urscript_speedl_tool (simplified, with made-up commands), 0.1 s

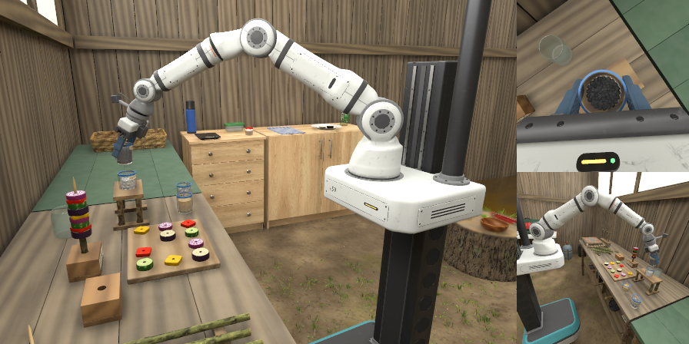R -445 247 1111, -49 87 8, 16 0 99, 56. Base. Camera 483, 0 27 96, 100 0 0

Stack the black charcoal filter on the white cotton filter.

speedl(in_tool([-0.026, -0.001, 0.040, 0.00, 0.00, 0.00]), a=5)
rq_move(139)
set_base([0.000, 0.000, 0.00])
